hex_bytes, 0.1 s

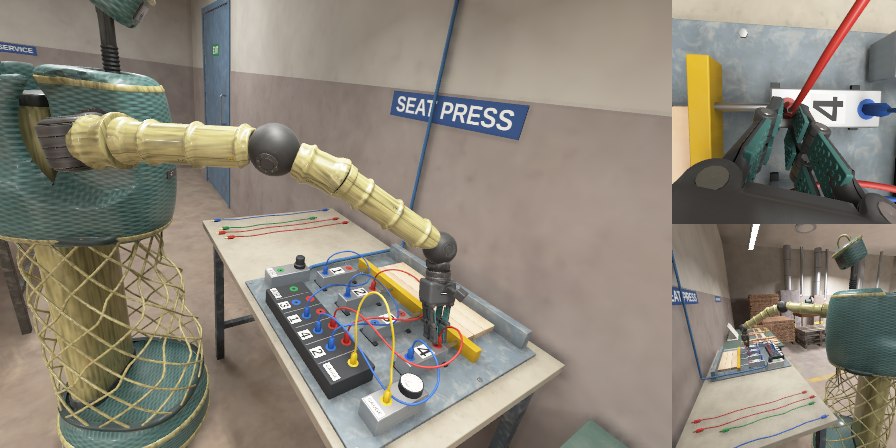R 335 569 703, 9 95 -30, -96 0 -29, 14. Base. Camera 649, 5 38 92, 99 -12 0

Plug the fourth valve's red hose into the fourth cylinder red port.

8007F4800800800800C90800800800
